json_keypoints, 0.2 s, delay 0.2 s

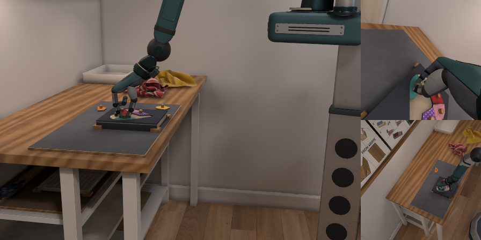R 575 262 855, 0 1 -100, 91 42 0, 3, tips 15 33 124, 16 57 126, 6 44 69. Camera -166 1413 1207, 41 -87 -26, -90 -43 1
{"arm": {"points": [575.7, 261.2, 974.7, 565.2, 257.2, 854.7, 585.7, 266.7, 854.7], "thumb": [15.1, 33.1, 124.3], "index": [16.0, 57.4, 125.9], "middle": [6.3, 44.1, 68.8]}}

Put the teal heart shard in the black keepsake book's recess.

{"arm": {"points": [575.9, 261.3, 974.1, 562.0, 255.7, 854.1, 589.2, 268.3, 854.1], "thumb": [15.0, 30.0, 124.2], "index": [15.1, 64.3, 125.6], "middle": [6.3, 44.1, 70.8]}}
